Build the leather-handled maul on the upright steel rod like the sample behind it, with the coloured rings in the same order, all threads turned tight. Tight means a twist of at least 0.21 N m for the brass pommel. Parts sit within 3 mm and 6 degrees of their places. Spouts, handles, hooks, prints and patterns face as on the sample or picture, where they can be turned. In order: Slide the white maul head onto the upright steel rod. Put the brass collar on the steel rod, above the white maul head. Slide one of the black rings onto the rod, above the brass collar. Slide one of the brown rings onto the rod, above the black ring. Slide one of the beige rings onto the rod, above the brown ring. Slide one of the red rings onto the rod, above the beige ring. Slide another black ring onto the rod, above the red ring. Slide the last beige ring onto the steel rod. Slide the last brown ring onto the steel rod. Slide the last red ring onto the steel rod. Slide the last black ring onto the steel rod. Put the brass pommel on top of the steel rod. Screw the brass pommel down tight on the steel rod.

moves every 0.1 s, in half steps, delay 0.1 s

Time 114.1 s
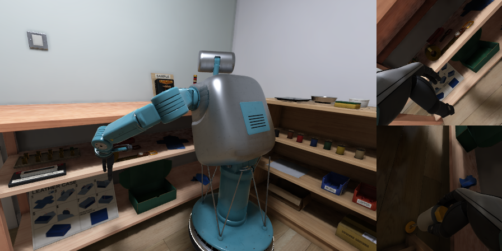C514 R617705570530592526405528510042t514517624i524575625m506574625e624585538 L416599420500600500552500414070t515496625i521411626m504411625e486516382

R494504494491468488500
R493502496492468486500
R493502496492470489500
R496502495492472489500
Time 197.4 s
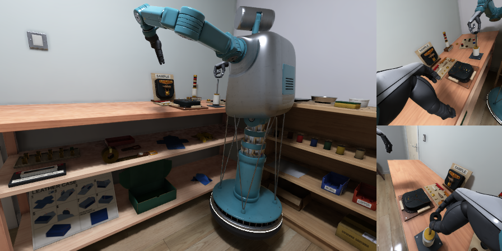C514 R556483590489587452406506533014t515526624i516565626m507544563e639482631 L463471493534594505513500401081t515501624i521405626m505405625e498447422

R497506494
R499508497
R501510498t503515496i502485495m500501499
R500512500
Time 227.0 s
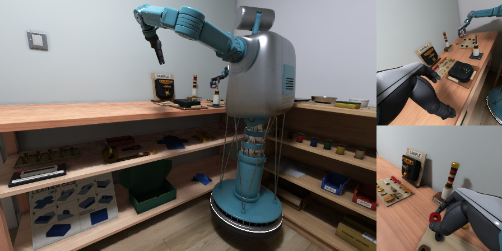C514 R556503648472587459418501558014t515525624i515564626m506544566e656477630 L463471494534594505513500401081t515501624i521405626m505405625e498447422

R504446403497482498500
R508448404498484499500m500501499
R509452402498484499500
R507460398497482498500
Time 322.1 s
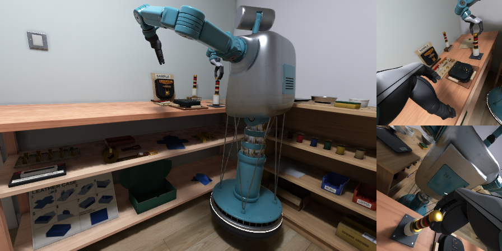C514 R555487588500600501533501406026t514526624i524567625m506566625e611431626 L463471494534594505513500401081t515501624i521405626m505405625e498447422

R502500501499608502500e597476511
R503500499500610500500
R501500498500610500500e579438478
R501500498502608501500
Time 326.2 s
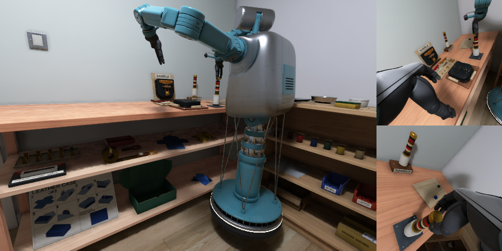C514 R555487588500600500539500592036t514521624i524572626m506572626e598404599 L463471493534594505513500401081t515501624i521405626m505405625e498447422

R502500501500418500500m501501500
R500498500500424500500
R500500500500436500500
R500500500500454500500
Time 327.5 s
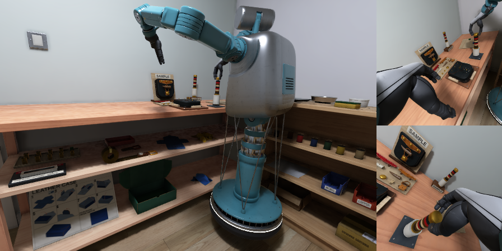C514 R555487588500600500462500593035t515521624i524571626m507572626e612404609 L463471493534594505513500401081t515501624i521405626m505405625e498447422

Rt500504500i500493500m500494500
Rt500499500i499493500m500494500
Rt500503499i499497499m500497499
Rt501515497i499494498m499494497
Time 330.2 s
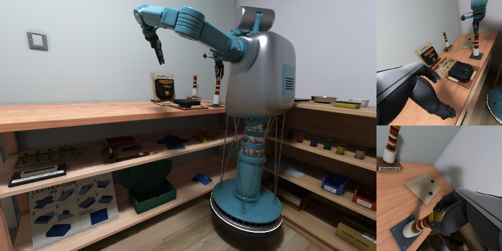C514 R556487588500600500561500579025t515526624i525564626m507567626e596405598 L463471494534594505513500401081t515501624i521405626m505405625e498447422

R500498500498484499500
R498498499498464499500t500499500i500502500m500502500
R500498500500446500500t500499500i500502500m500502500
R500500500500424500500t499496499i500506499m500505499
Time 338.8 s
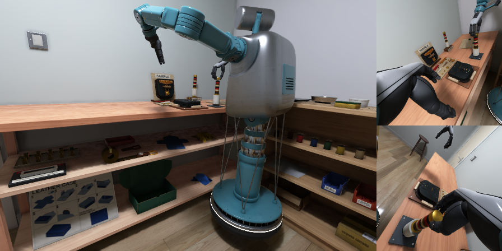C514 R555487588500600500405500468026t515526624i524566625m506567625e639407618 L463471494534594505513500401081t515501624i521405626m505405625e498447422

R498500499500498500500t500499500i500501500e502516513
R498500499500484500500t500499500i500502500m500502500e505540532
R500500500500464500500t500499500i500502500m500502500e507574552
R502500501500446500500t500495500i500506500m500506500
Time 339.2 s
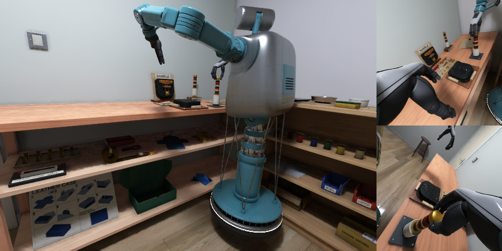C514 R555487588500600501408500462031t515523624i524568625m507569626e639411620 L463471493534594505513500401081t515501624i521405626m505405625e498447422

R501502503500426500500t500493500i500507500m500506500
R499500502500410500500t500494500
R498500499500400500500t500498500e436556519
R499500497500396500500t500501500
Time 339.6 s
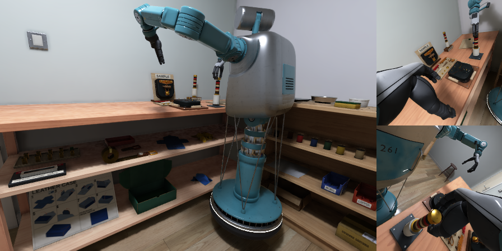C514 R555487588500600501444501417044t515517624i524575625m507575626e635429631 L463471494534594505513500401081t515501624i521405626m505405625e498447422

R501500498500396500500e411528496
R502502501500396500500
R500500500502396501500e409516479
R500502500502396501500e411508471
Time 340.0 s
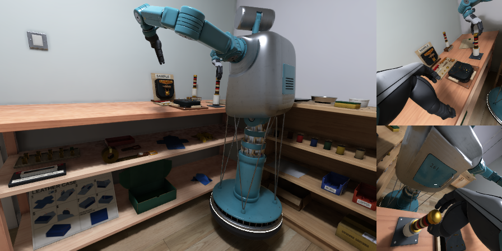C514 R555487588499600500518500402043t515518624i524575625m507575626e618436630 L463471493534594505513500401081t515501624i521405626m505405625e498447422

R500500500503396499500e421498465
R502500501503396499500e430488461
R502500501502396501500e436486459
R499500502502398501500e452472459
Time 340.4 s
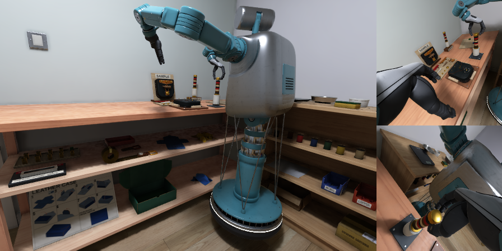C514 R555487588499600499582500442043t515518624i524575625m507575626e600437623 L463471493534594505513500401081t515501624i521405626m505405625e498447422

R499500502502412501500
R500500500503430499500e478478474
R500502500501458498500
hold
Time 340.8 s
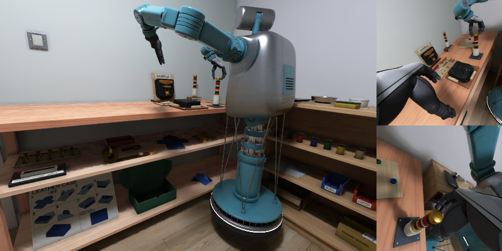C514 R555487588500600500600500499043t515518624i524575625m507575626e592432616 L463471493534594505513500401081t515501624i521405626m505405625e498447422

hold
hold
Rt500505500i500495500m500494500
hold
Rt500505500i500495500m500494500
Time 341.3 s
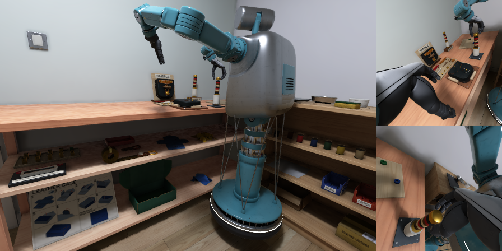C514 R555487588500600500600500501040t515519624i524574625m507574626e592432615 L463471493534594505513500401081t515501624i521405626m505405625e498447422

Rt500504500i500495500m500499499
Rt500504500i500495500
Rt500504500i499498500m500501500
Rt500507498i499496499m500495499
Rt501516495i498491497m500491497
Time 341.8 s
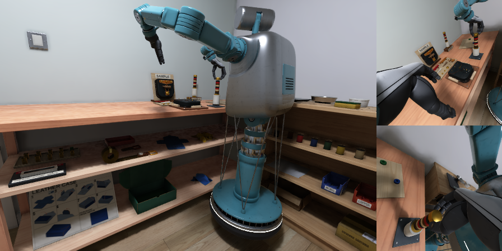C514 R555487588500600500600500501030t515525625i524569626m507570625e592432615 L463471493534594505513500401081t515501624i521405626m505405625e498447422

Rt502524492i498486496m499487496
hold
R500498500501510503500t502522494
R500498500501534503500t501516496i499490498m500493498
R500498500500562500500e522498514
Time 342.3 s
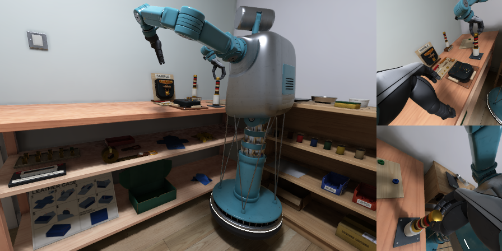C514 R555487588499600500600501495026t515526624i524567625m506567625e592432616 L463471493534594505513500401081t515501624i521405626m505405625e498447422

R502500501500584500500
R502500501500596500500e547496531 Le500500500
R502500501499602502500t503518495i498490497m500492497
R500500500499604502500t503521494i498489497m500491497e570492535
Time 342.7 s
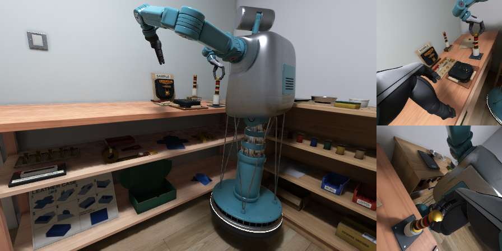C514 R556487588499600500577501436026t514526624i524567625m506567625e599432620 L463471493534594505513500401081t515501624i521405626m505405625e498447422

R500500500500602500500t504523492i498487496m500490496e576502536
R502500501500602500500t504524492m500489496
R502500501499602502500
R502498501499602502500e592482515
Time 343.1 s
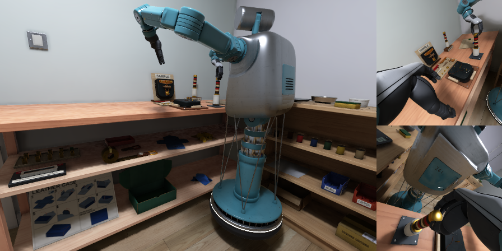C514 R556487588500600501511501401026t515527624i524567625m506567625e615432628 L463471494534594505513500401081t515501624i521405626m505405625e498448422

R502500501500602500500
R500500500500602500500e579454490
R501500498500602500500
R501500498500596500500
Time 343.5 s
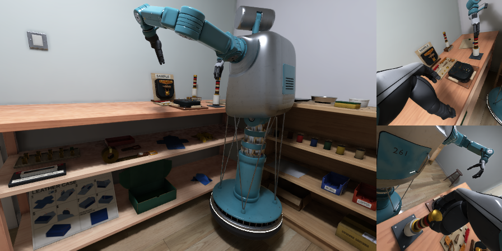C514 R556487588500600501438501421026t515527624i524567625m506567625e633426629 L463471494534594505513500401081t515501624i521405626m505405625e498447422

R501498498499580502500e531436462
R500498500499556502500e514456471
R500498500500528500500
Rt503521493i498488496m500491496
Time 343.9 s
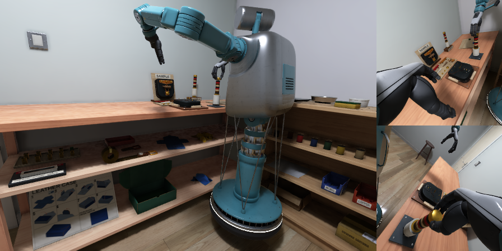C514 R556487588500600500408500461026t515527624i524567625m506567625e640413622 L463471493534594505513500401081t515501624i521405626m505405625e498447422

Rt502516496i498490498m500493498
hold
hold
R500500500500504500500t502513497i499492498m500494498e501504503
R500500500500506500500t501505499i500497499m500498499e501504503
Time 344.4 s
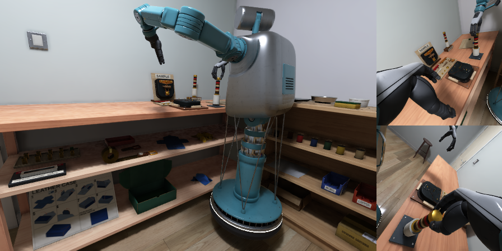C514 R556487588500600501407500463026t515526624i524567626m506567625e640412621 L463471494534594505513500401081t515501624i521405626m505405625e498447422

R500500500500498500500t500500499i500501500m500501500e501514510
R500500500500484500500t500499500i500502500m500501500e503532520
R500500500500464500500t500499500i500502500m500502500
R500500500501446498500t500498500i500502500m500502500
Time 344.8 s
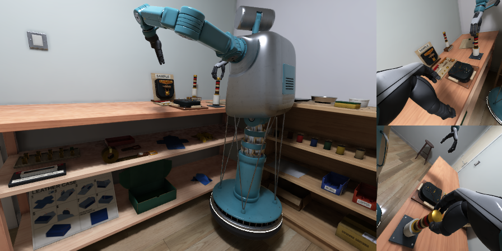C514 R556487588500600501410500457030t515524624i524569626m506569625e641415624 L463472493534594505513500401081t515501624i521405626m505405625e498447422

R499500502501424498500t500496500i500505500m500505500
R499500502500406500500t500494500i499506500m500507500e448566528
R500500500500396500500t500496500i499504500m500504500
R498500499500394500500e419538505
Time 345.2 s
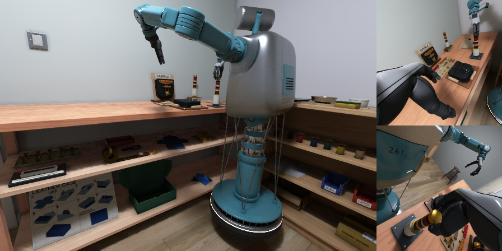C514 R556487588500600501450501414041t515519624i524575626m506575625e635430631 L463471494534594505513500401081t515501624i521405626m505405625e498447422

R498502499500396500500
R498502499500396500500e407512482
R500502500502396501500
R500500500503396499500
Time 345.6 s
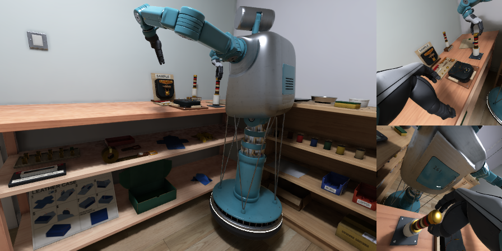C514 R556487588499600500525500403042t515518624i523576626m506576625e616436630 L463471494534594505513500401081t515501624i521405626m505405625e498447422

R500500500503398499500e420494462
R500500500502398501500
R500500500502396501500e439492461
R500502500503398499500e452470459
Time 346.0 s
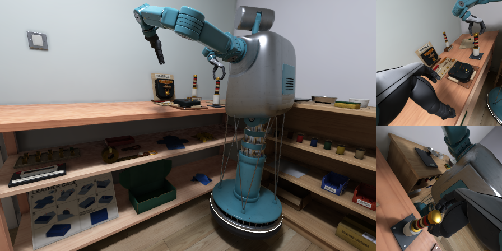C514 R556487588499600499586501448042t515518624i523576626m506575625e599437623 L463471493534594505513500401081t515501624i521405626m505405625e498447422

R500500500503414499500e470458463
R500498500502432501500
R502500501500460500500
hold
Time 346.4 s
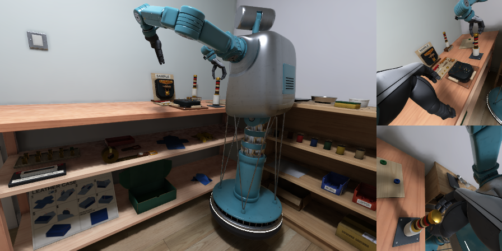C514 R556487588499600500600501505042t515518624i523576626m506575625e592431616 L463471493534594505513500401081t515501624i521405626m505405625e498447422

hold
hold
Rt500504500i500496499m500497500
Rt500506500i500493499m500495500
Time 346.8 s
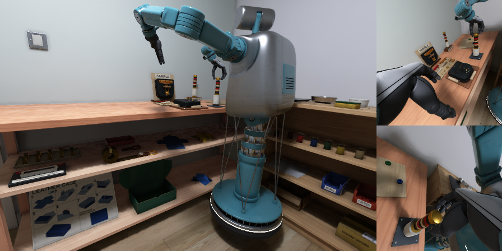C514 R556487588500600500600500507042t515518624i523575626m506575625e592432615 L463471493534594505513500401081t515501624i521405626m505405625e498447422

Rm500495500
Rt500504500i500496500m500495500
Rt500504500i500497500m500495500
Rt500499500i500501500m500495500
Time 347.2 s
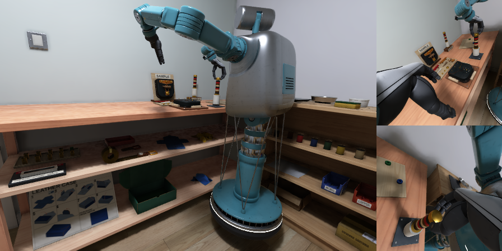C514 R556487588500600500600500507031t515524624i524569625m506569625e592432615 L463471493534594505513500401081t515501624i521405626m505405625e498447422

Rt501506499i500498500m500497499
Rt502522494i499490498m500491496
Rt503530490i498486496m499487494
Rt502524492i499490497m499489495
R500500500500504500500t502527491i499488497m499487495
R500500500500524500500i499488496e507494504 Le499500502
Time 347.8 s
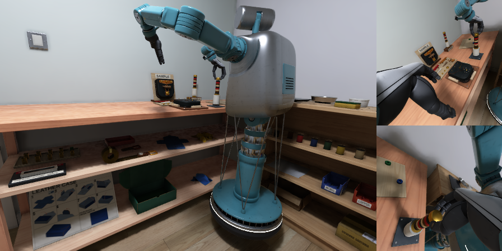C514 R556487588500600500600500507026t515526624i523567625m506567625e592432615 L463471494534594505513500401081t515501624i521405626m505405625e498447422

R500500500499550502500t503528490i498487496m500486494
R500500500499576502500
R500500500500594500500t503529489m500485494e538500526
R499500497500602500500t503530489i498487496
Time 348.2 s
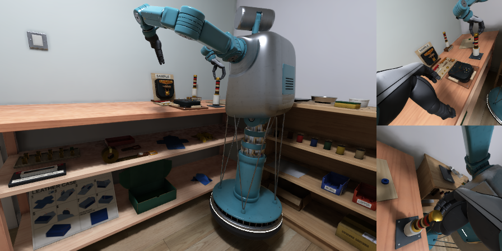C514 R556487588499600500596501472026t515527624i524566625m506567625e595432618 L463471494534594505513500401081t515501624i521405626m505405625e498447422

R499500497500602500500t504532487i498485495m499484493e559496533
R500500500500602500500t504533487
R500500500500602500500t504533486m499483493
R500500500499602502500t504535485i497484494m500482492
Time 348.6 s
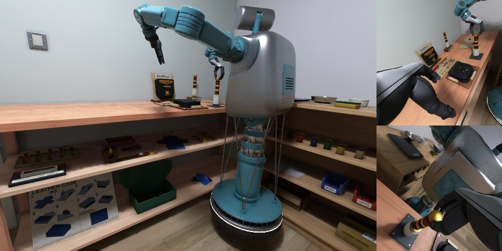C514 R556487588499600501550501414025t515527624i524566625m506567625e607431625 L463471494534594505513500401081t515501624i521405626m505405625e498447422

R497500501499602502500t504536484i497483494m500481492
R497500501500602500500e587482512
R498500499498602499500
R498500499497602501500e574452487
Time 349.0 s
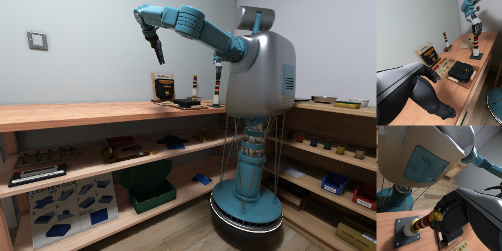C514 R555487588500600502476502403025t515527624i524566625m506567625e625429630 L463471494534594505513500401081t515501624i521405626m505405625e498447422

R499500502499600502500
R499500502499588502500e539438467
R498500499497568501500e523452472
R498498499497540501500e510474483
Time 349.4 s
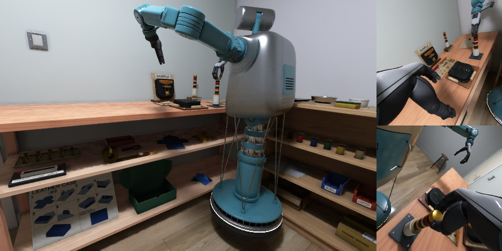C514 R555487588500600501418501443025t515527624i524566625m506567625e638418625 L463471493534594505513500401081t515501624i521405626m505405625e498447422

hold
hold
hold
hold
hold
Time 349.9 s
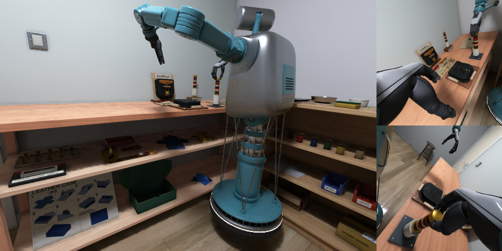C514 R555487588500600500409500458025t515527624i524567625m506567625e640414623 L463471494534594505513500401081t515501624i521405626m505405625e498447422

R498498499500500500500
hold
R498498499
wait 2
R498498499500504500500t502519494i499491497m500490496
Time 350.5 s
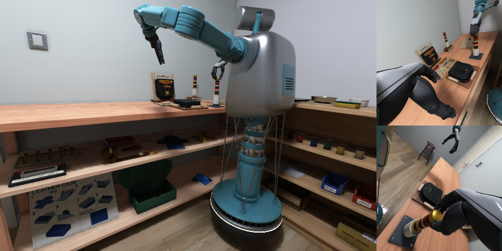C514 R555487588500600500409500458025t515527624i524567625m506568625e639414623 L463471494534594505513500401081t515501624i521405626m505405625e498447422

R500498500500506500500t500499500i500499500m500499500e502500501
R500498500500502500500i500501500m500501500e504512509
R500498500499496502500t500499500i500502500m500502500e507520513
R500500500499490502500i500502500m500502500
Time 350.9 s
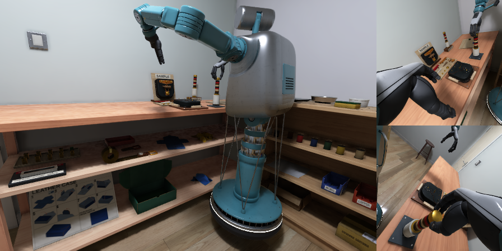C514 R555487588500600501409501460029t514524624i524568625m506568626e639414623 L463471493534594505513500401081t515501624i521405626m505405625e498447422

R500500500500484500500t500499500i500503500m500503500
R500500500500470500500t500492500i499508500m500507500
R500500500500454500500t501492500i499506500m500505500
R500502500501436498500t501493500i500503500
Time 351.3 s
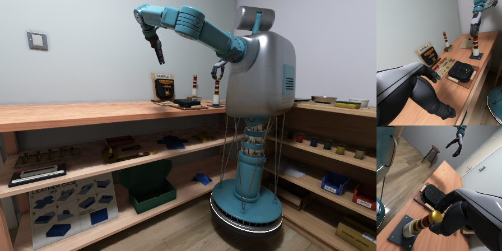C514 R555487588500600501415500447036t515522624i524572625m507573626e639421627 L463471493534594505513500401081t515501624i521405626m505405625e498447422

R502502501501422498500t500498500e454552520
R500500500500414500500t500501500
R500500500499414502500t500502500e437534506
R500500500500426500500t500502500
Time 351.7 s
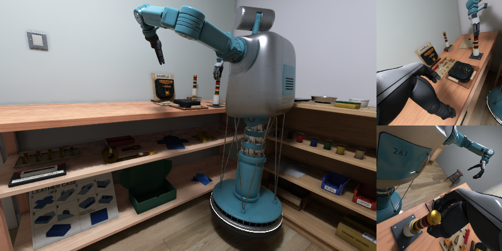C514 R555487588500600501455501411045t515516624i524575625m507576626e631432631 L463471494534594505513500401081t515501624i521405626m505405625e498447422

R500500500502442501500
R500502500500468500500
R500502500500490500500
R500500500
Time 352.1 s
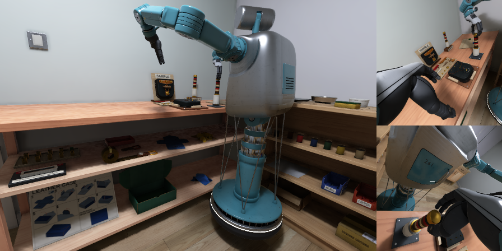C514 R555487588499600500496500400043t515518624i524575625m507576626e621436631 L463471493534594505513500401081t515501624i521405626m505405625e498447422

hold
R500500500
R503500502
R507500504
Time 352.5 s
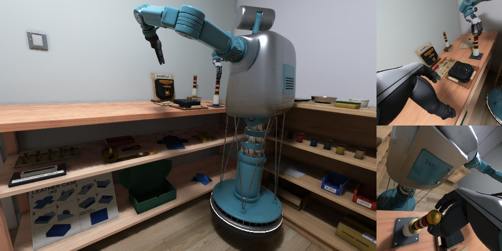C514 R555487588499600500496500400043t515518624i524575625m507576626e621436631 L463471493534594505513500401081t515501624i521405626m505405625e498447422

hold
hold
hold
hold
R500502500
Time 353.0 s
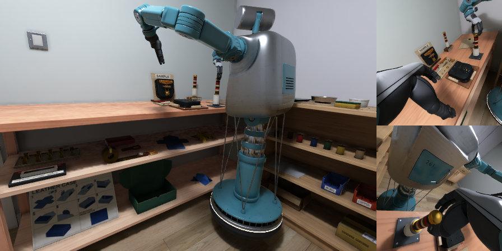C514 R556487588499600500496500400043t515518624i524575625m507576626e622436631 L463471493534594505513500401081t515501624i521405626m505405625e498447422

R502502501
hold
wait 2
Rt500504500i500496500m500494499
hold
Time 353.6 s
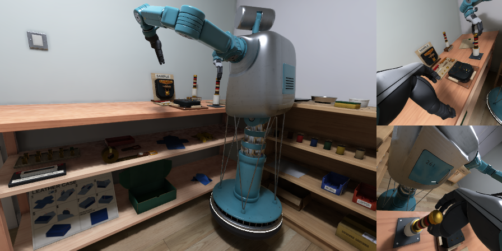C514 R556487588499600500496500400043t515518624i524575625m507576626e622436631 L463471493534594505513500401081t515501624i521405626m505405625e498447422

Rt500504500i500496500m500495500
Rt500504500i500496500m500496500
Ri500496500m500501500
Rt500504500i500496500
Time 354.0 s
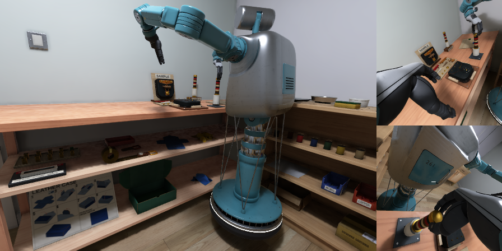C514 R556487588499600500496500400032t515523624i524570625m507569625e622436631 L463471493534594505513500401081t515501624i521405626m505405625e498447422

Rt500504500i500496500
Rt499500500i499500500m500499500
Rt501514496i499493498m500492498
Rt503529490i498486496m499485495
Rt504538483i497480493m499481492
Rt503530488i498483495m499485494
R500500500500512500500t503525492i498486496m500488496e510490499 Le500502500
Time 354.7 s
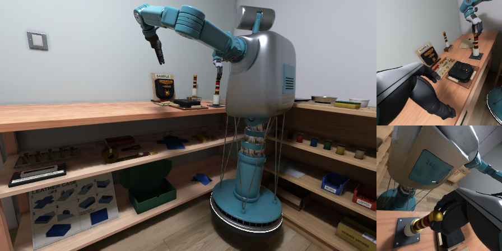C514 R556487588499600500496500400026t515527624i524568625m506568625e622436631 L463471494534594505513500401081t515501624i521405626m505405625e498447422

R500500500500536500500
R500500500500556500500
R500500500500568500500e557478500
R500500500500572500500
